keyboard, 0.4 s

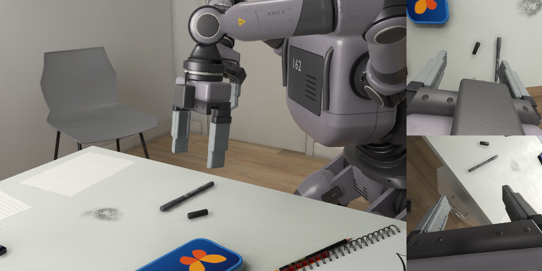R 18 241 1013, -12 73 -67, -80 -47 -37, 94. L -16 276 749, -10 99 -12, -59 4 81, 94. Camera 399, -1 31 95, 100 2 0

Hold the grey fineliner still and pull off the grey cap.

R> a1 f5 s13 k4 e4 l3 x29 L> a11 f6 q2 j1 x29
